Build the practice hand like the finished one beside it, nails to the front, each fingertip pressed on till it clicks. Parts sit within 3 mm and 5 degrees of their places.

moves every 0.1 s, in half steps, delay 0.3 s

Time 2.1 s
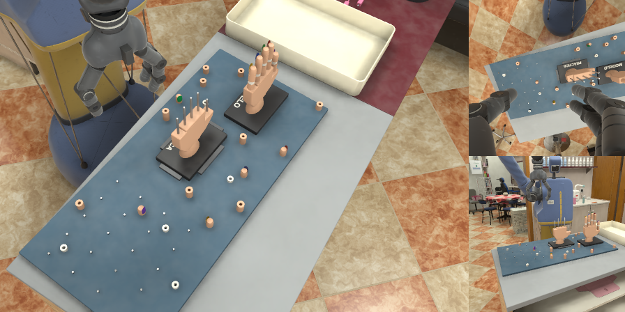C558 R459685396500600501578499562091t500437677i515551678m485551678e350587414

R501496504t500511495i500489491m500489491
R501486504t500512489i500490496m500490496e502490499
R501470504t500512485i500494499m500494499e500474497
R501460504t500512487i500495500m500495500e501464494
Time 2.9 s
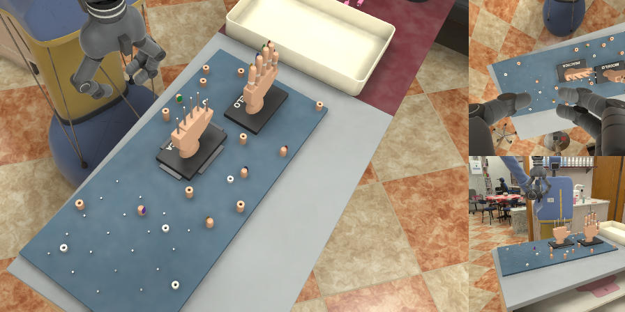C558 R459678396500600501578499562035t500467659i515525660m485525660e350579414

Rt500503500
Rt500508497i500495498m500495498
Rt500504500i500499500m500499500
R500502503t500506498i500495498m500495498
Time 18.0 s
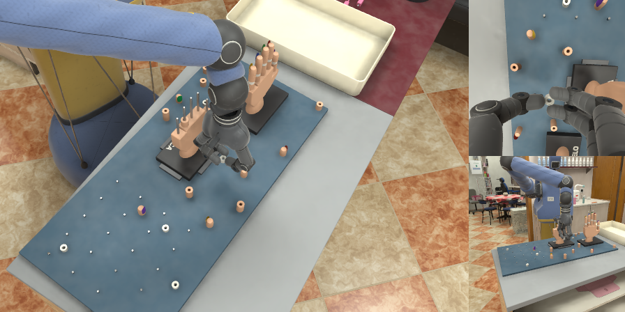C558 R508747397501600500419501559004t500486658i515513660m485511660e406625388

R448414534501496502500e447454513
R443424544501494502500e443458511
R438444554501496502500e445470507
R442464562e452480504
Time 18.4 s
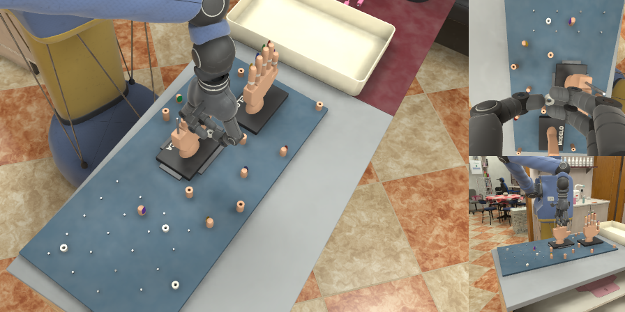C558 R498724403500600499419501559003t500486658i515513660m485511660e393609392

R454482552
R471490537
R486498521
hold
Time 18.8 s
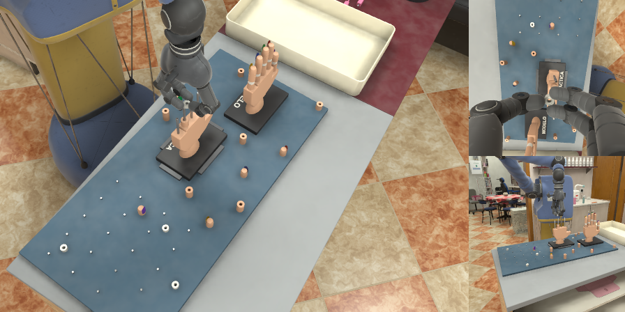C558 R487716413501600499418501557003t500486658i515513660m485511660e383604393

R501498504
hold
hold
hold
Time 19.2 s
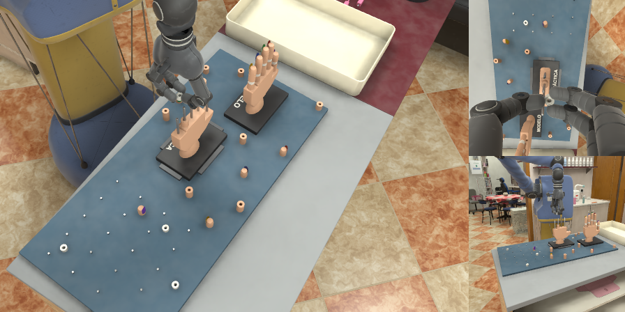C558 R484715416500600500418500557003t500486658i515513660m485511660e380603393

R507510500500492500500
R514522495499486498500
R512526496499488498500
R507524500
R504518502499498498500
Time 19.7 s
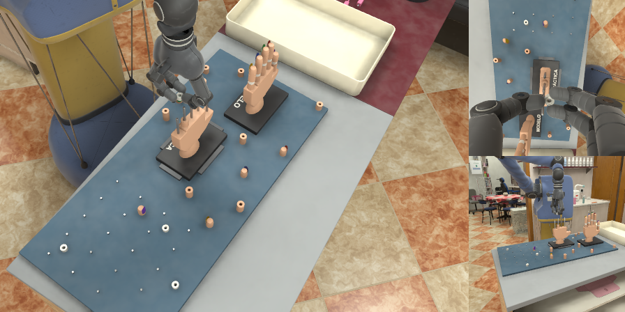C558 R485717416500600500416500554003t500486658i515513660m485511660e382604393

R501516502
R500520503
R500526503e507514492
R501532504e508516491
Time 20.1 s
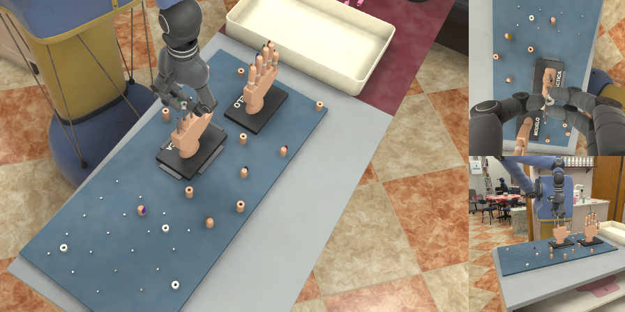C558 R486722415500600500414501551003t500486658i515513660m485511660e383607392

R501534504e509520488
R500532503
R500524503i500499500
R501514504t500501500
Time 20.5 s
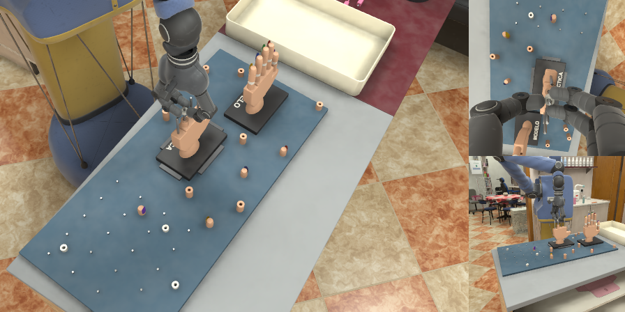C558 R486728415501600499414501550003t500486658i515513660m485511660e385609390

R502506503t500499500i500501500m500501500
Rt500497500i500502500m500502500
Rt500496500i500504500m500504500
Rt500495500i500505500m500505500
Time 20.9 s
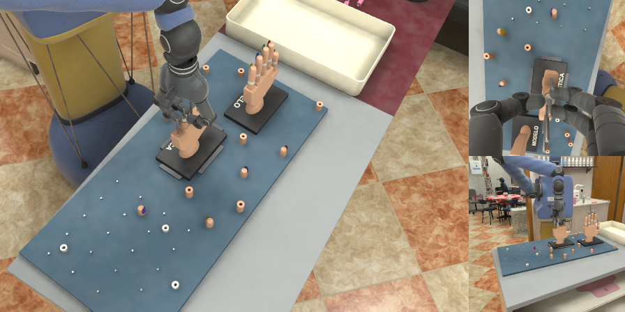C558 R486734415501600499414501551004t500486659i515513660m485511660e386612388

R500498503t500495500i500507500m500508500
Ri500506500m500506500
Ri500505500
Ri500501500m500501500
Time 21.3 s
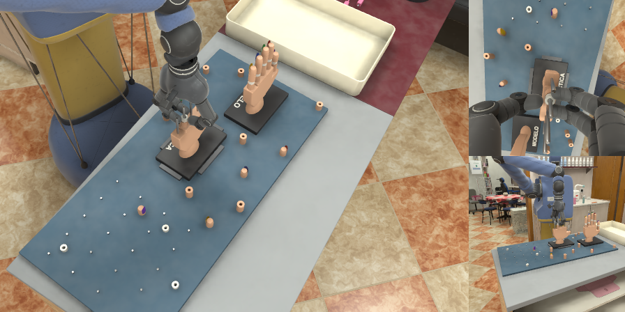C558 R486734415501600499414501551011t500482659i515516660m485515660e386613388

Ri500499500
Ri500498500
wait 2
R500482503t500499500i500501500m500501500
R500464503501500502500
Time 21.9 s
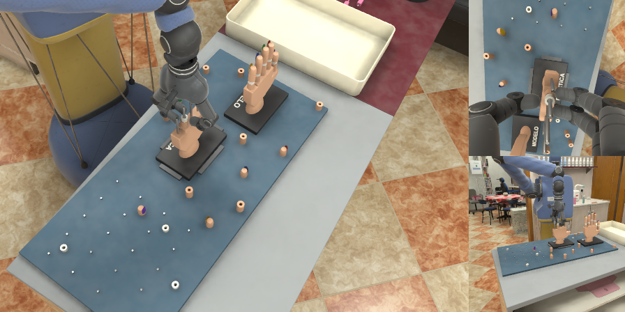C558 R486734415501600499414501551020t500478659i515521660m485520660e386613388

R500452503
R499448506500498500500
R497444510500496500500e485472517
R491444517500492500500e483468518
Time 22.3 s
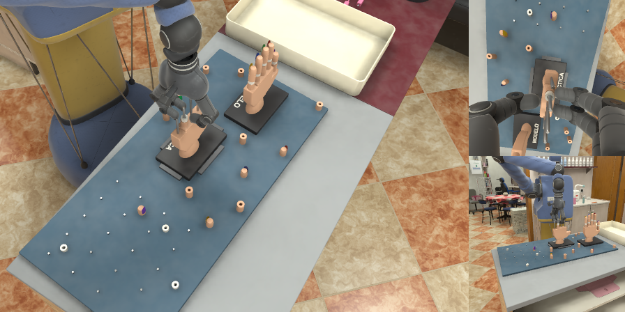C558 R486729415500600500414500551021t500477659i515521660m485521660e385611389

R480456533498482501500
R469470549498474501500
R465494559501468502500
R463516564501468502500
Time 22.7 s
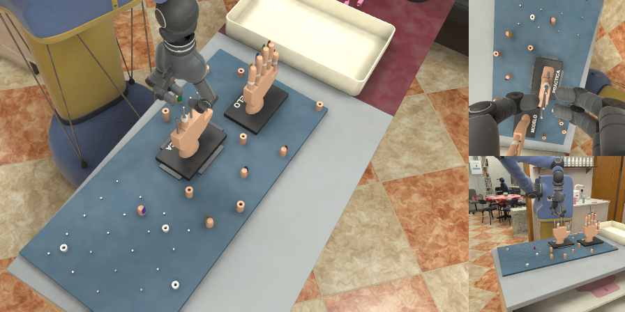C558 R484718417501600500411501546021t500477659i515521660m485521660e382604393

R468544560501472502500e501514492
R472566556501478502500e512524486
R479580549501488502500e523538477
R488586540e532546473
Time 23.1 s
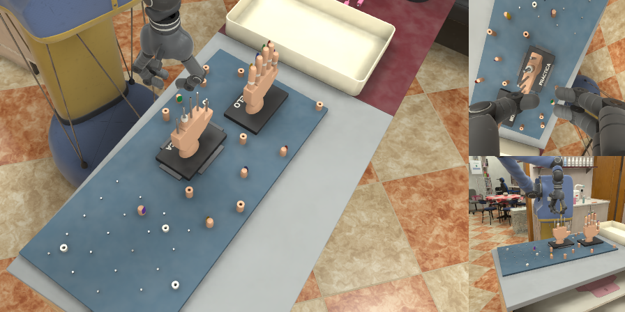C558 R476720431500600499402500522021t500477659i515521660m485521660e378602394

R490590533e537552472
R493590530502504499500e538556474
R493586528502508499500e537556476
R494578522500508500500e535552481
